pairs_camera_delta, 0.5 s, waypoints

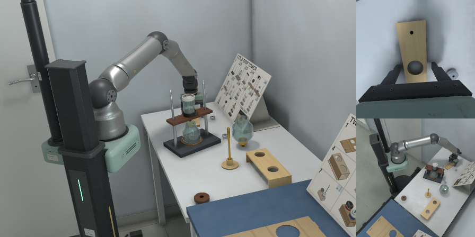R 77 -13 2285, 9 91 41, 100 -9 -2, 84. Base. Camera 954, -9 -91 -41

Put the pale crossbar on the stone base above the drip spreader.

position x=+0 y=-3 z=-2 grip=-39 | base forward=+0 left=+0 turn_left=+0.0
